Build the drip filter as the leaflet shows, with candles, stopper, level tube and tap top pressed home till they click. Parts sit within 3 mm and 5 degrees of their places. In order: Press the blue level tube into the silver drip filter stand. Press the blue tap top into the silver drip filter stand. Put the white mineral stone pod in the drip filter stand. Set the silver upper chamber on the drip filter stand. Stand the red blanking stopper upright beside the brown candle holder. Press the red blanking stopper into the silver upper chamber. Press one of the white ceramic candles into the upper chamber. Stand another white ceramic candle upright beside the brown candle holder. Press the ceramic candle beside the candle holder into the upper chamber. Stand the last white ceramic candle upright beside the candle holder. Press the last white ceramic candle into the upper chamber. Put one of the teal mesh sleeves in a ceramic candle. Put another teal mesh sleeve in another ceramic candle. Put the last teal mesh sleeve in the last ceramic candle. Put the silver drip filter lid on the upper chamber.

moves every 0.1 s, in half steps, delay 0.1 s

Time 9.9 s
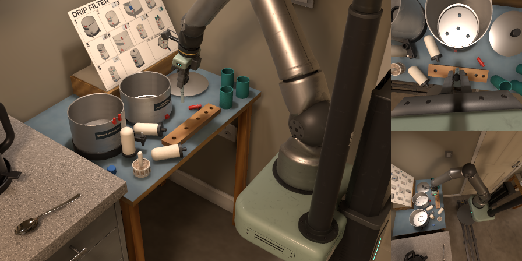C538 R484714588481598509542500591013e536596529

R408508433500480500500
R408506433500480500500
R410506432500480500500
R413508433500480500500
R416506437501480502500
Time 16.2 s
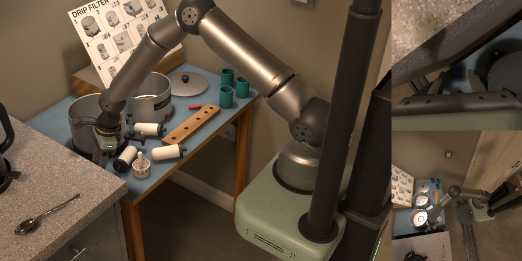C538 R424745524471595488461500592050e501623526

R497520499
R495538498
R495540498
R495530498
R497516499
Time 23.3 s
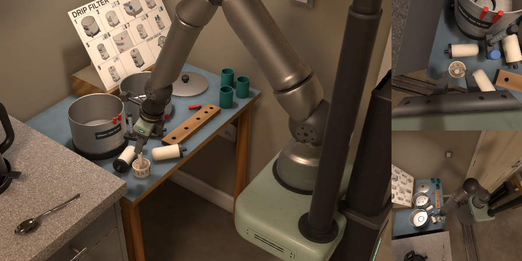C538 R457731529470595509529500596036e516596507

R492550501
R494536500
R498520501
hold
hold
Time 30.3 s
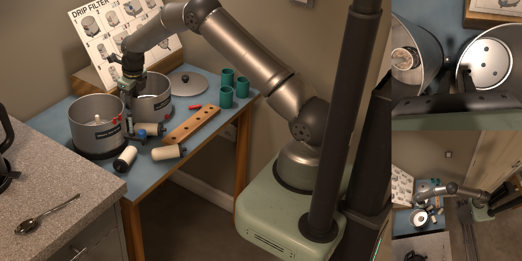C538 R443736591488599506546500589026e505627535

hold
R500500500500500500474
hold
hold
hold
hold
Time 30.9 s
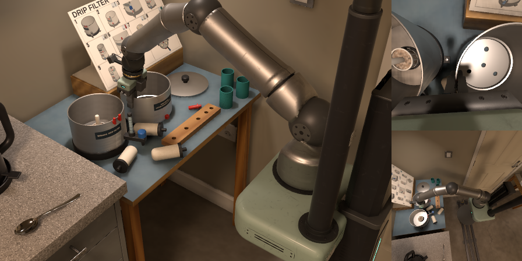C538 R443736591488599506546500589004e505628535

hold
R500470500
R500434500
R499400503
R497384499
R490378489
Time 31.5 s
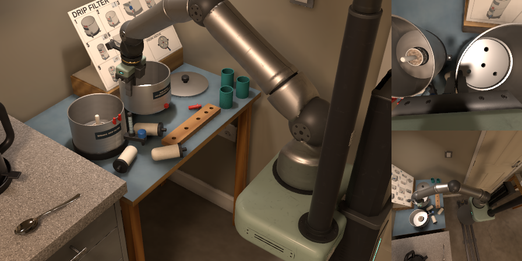C538 R443720591487599505546501589004e508621533

R481382475
R462400454
R446418437
R436442421
R429466415
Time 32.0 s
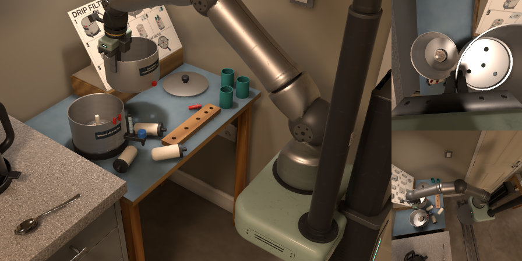C538 R434693579487599505546501589004e510610523

R425484410502498499500
R425492408
R427496407
R432500416
R452516443
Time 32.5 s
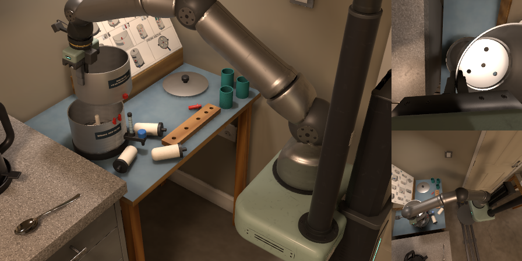C538 R413690553488599505545501589004e501612511

R477530470
R492520490
hold
hold
R503496501504500499500
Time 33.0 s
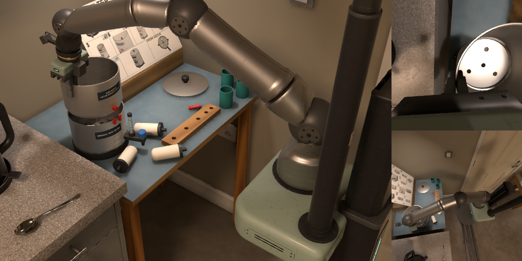C538 R408694547487599505545501589004e496616508

hold
R500500500
R501516502504500499500
R503532501506498498500
R502530499
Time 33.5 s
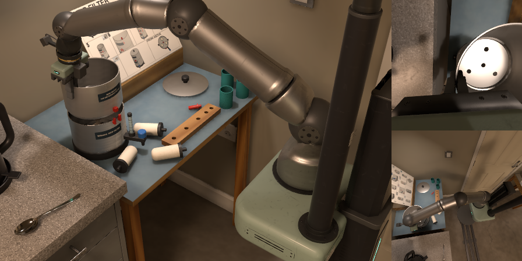C538 R408697547487599507545500589004e496616508

R500522500
R500518500
R502518499
R502510499
hold
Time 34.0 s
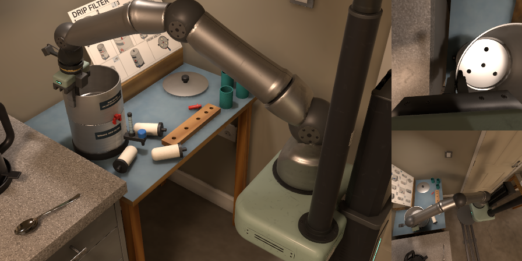C538 R408704547488599507544499590004e494618508

R501498502
hold
R501500502500500500517
hold
hold
hold
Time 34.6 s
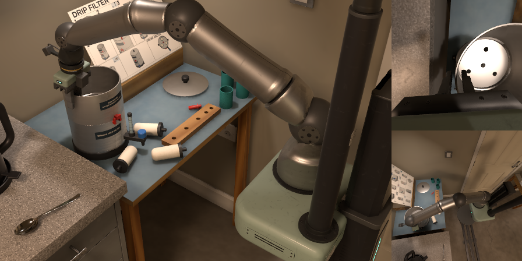C538 R408704547488599506544500590021e494619508

hold
hold
R500470500
R500438500
R507410502499500498500
R515398505499498496515
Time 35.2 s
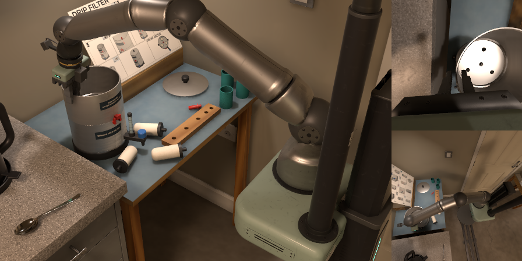C538 R408695547488599507544499590021e497615507

R543410519497494492500
R575438531495490487500
R594484539493486481500
R602526542493484479500
R600548543493484479500e523484517
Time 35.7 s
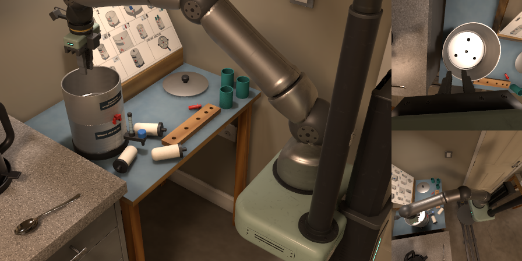C538 R423678553497600503537498593021e505607510

R598552544494486479500
R595556545495486480500
R595558551495486480500
R590556557494486479500
R585556561494484479500
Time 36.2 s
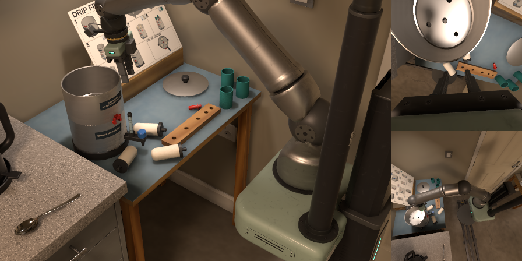C538 R451693566516599498523498597036e510605516

R581558567496484478500
R578556570499484479500
R571556574499484479500
R567556580498486477500
R564558583499486479500
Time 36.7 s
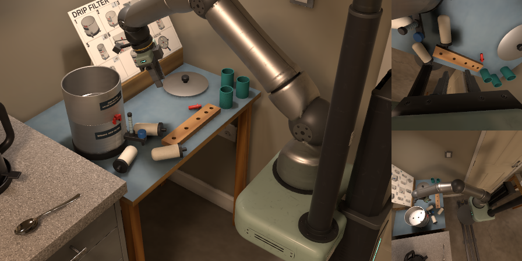C538 R473709585536593499507498600036e509614528

R562558584499484479500
R558564579499484479500
R550574574500486483500
R540586558502490487500
R526592537501492491500
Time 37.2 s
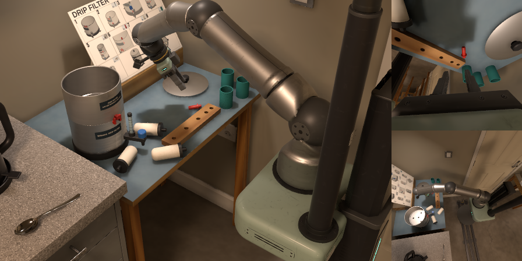C538 R491729610554584504492500600036e506640544

R511580519501496496500
R505556507
R500530500
hold
hold
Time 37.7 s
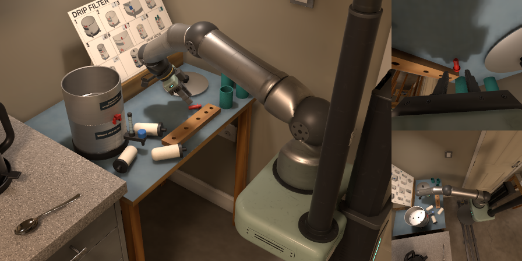C538 R494745613557582505490500600036e505651546

hold
R506520500
R511538502
R513540502
R509530501
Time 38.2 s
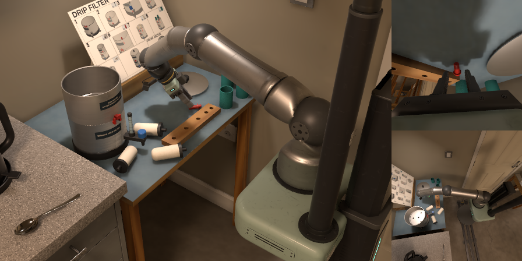C538 R495750613557582506490500599036e505654547

R506518500
hold
hold
R500500500500500500464
hold
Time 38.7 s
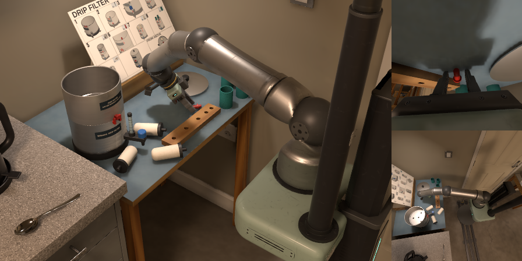C538 R496754613557582506490500599036e505655548

hold
hold
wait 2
R498470501499498509500
R496436499498496518500
R494406500497496527500
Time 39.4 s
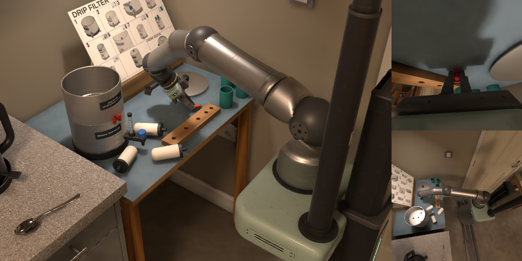C538 R496749614553585506489500599013e507646547

R490396497495494534500
R487404481492492543500
R484424467491492552500
R481462454489492557500
R479496440487490558500
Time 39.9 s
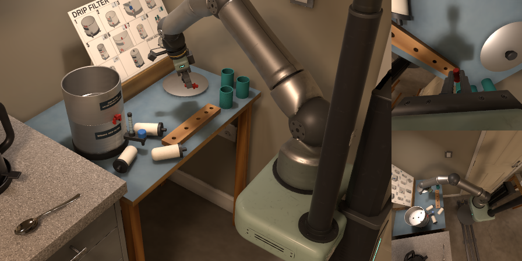C538 R493726610521598504483500598013e523619545

R476518432487490558500
R477528430485490559500
R478532427483490559500
R478532427482490557500
R478530427482490557500
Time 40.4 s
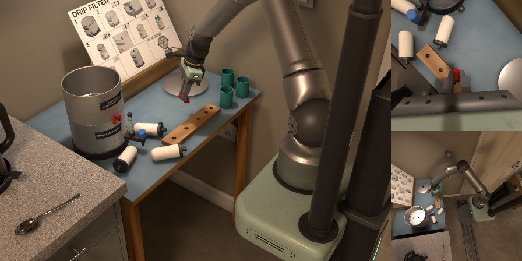C538 R487730591467594490473501596013e551611551

R478528427480490558500
R480524426478492559500
R481522430480492556500
R486516443483492548500
R490512459487494536500
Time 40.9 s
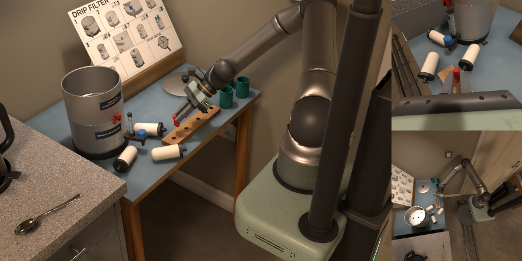C538 R481737571427562471464501593013e589641567

R494508477492498520500
hold
hold
hold
R500516500
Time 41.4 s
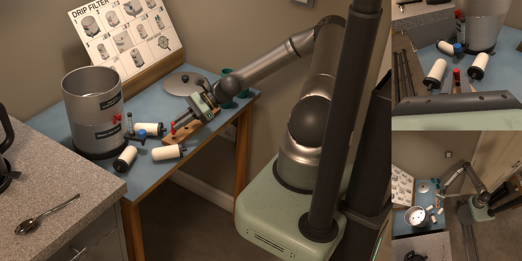C538 R480739565418546466462500592013e598657568

R500532500
R500534500
R502526499
R500514500
R500504500499500498500
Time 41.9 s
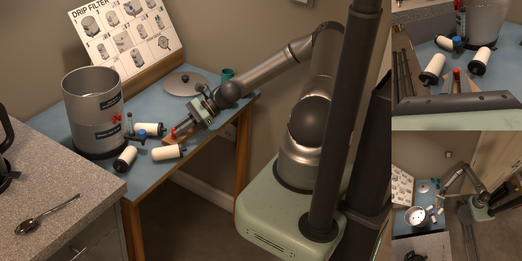C538 R480745565418546466462500592013e598662569

R500502500
hold
R500502500500500500519
hold
hold
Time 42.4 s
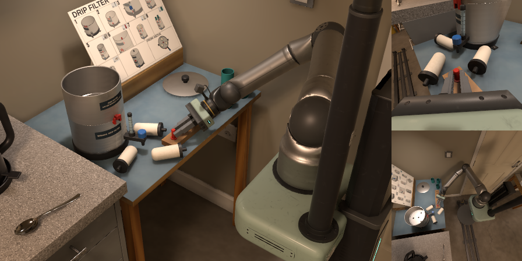C538 R480746565418547466461500592032e598663569

hold
hold
hold
R500498500507504483500
R498500501514508463500
R497502497519510451500
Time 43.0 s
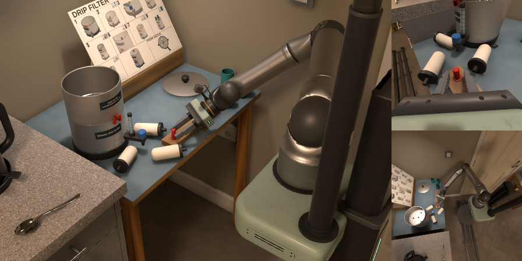C538 R480746565423555469464500593032e590651569

R497502499519512446500
R497502499517512447500
R500504500515512448500
R501502502513510453500
R498500501510508462500e364442421
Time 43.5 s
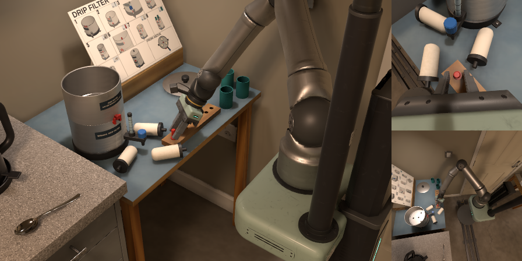C538 R480747565456589488474500597032e547616554

R499500503508506474500
hold
hold
hold
hold
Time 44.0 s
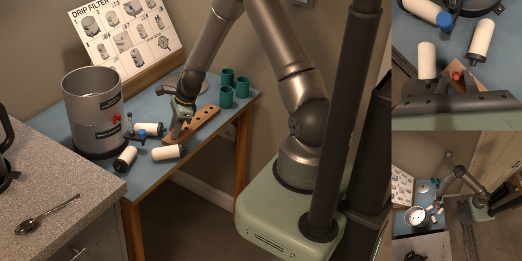C538 R480747565470595493478500597032e536612547

hold
R500502500500500500468
hold
hold
hold
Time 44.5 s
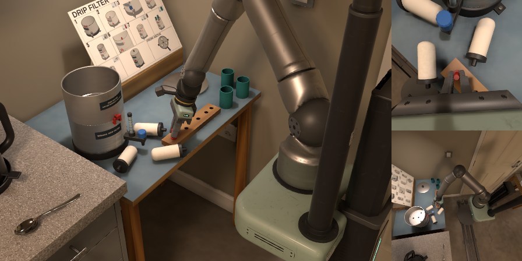C538 R480747565470595493477500597012e535612547

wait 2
R500470500
R500438500
R500410500
R500394500
R497386499
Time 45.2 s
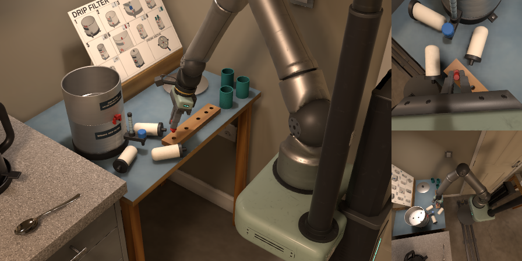C538 R480735565470595494478499597012e538603540

R496386499
R484388502
R468392501
R449402501
R430414501
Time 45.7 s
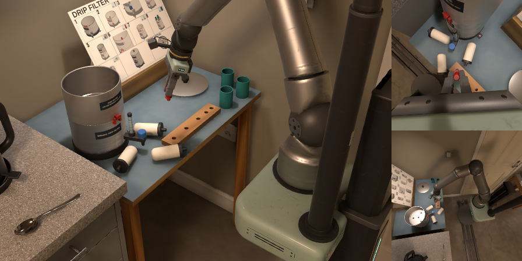C538 R476703565470595494477499597012e544588522

R411434502
R399450502
R391466503
R386478502
R384486503
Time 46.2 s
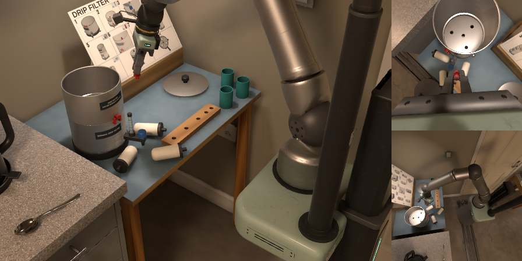C538 R451685565470595493477500597012e534591520

R386490502
R394504502
R405522502
R441538502
R477542502
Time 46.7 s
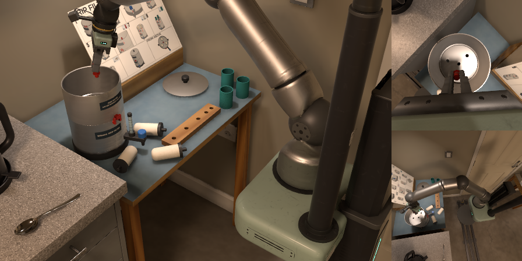C538 R421685566471595493477500597012e514607525

R496526501
hold
hold
hold
hold
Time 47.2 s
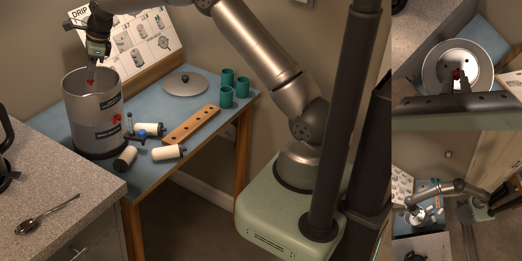C538 R418691566470595493477500597012e511611526

hold
R503528501
R503560503
R501580502
R500584500
R500572500501502502500
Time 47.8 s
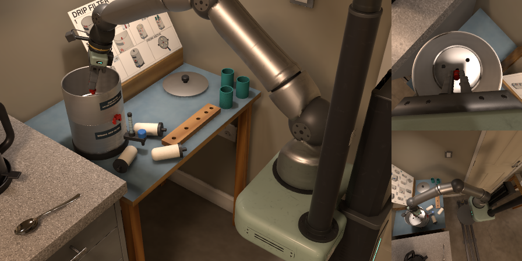C538 R418703566470595493477500597012e509614528

R500558500
R500540500500500500500
R500528500
R500524500
R498522501
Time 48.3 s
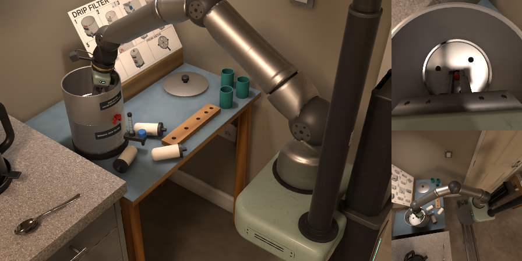C538 R418717566470595493478500598012e507620531

R497520499
R497528499
R497530499
R497526499
R498512501
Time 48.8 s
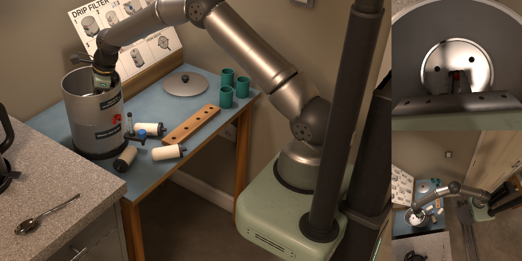C538 R418719566469595493478500598012e506622532

R500500500
R502498499
hold
R500496500
hold
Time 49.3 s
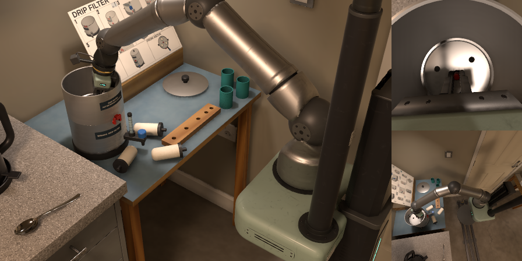C538 R418719566469595493478500598012e506621531

R500496500500500500520
hold
hold
hold
hold
hold
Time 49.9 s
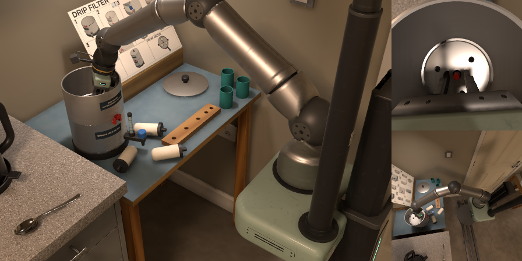C538 R418718566470595493478500598032e506621531

R500470500
R500436500
R500404500
R502390499
R514384493504500492500
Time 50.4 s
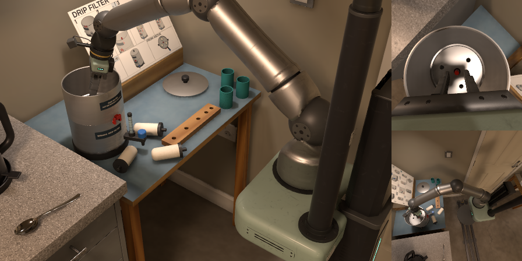C538 R418699566469595493478500598032e510613528

R531394485507502483524
R556430472513504466500
R580472461519506451500
R592512454521508446500
R596542455523508445500
